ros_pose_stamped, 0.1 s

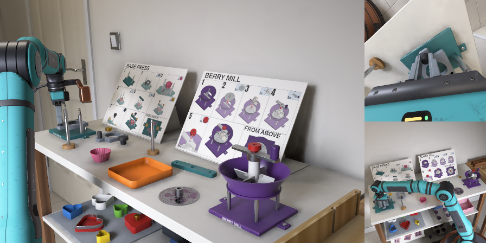R 447 681 68, 0 0 -100, 28 96 0, 17. Camera -79 -794 444, 60 76 -26, 78 -62 -2
pose: {position: {x: 0.4471, y: 0.6812, z: 0.0679}, orientation: {x: 0.142, y: 0.990, z: 0.000, w: 0.001}}
gripper: {position: 0.0167}

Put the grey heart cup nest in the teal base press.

pose: {position: {x: 0.4469, y: 0.6809, z: 0.0613}, orientation: {x: 0.142, y: 0.990, z: 0.000, w: 0.001}}
gripper: {position: 0.0000}
